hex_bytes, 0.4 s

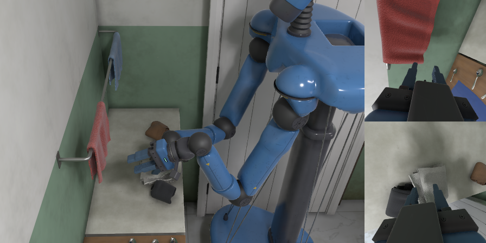R -90 1134 1146, -30 90 31, -5 -34 94, 40. L -137 878 898, -93 37 -3, 37 93 2, 40. Base. Camera 2014, 1 62 79, 100 -2 0

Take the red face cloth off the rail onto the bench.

8488637278EC8D880C92980080080080080080091D800800800
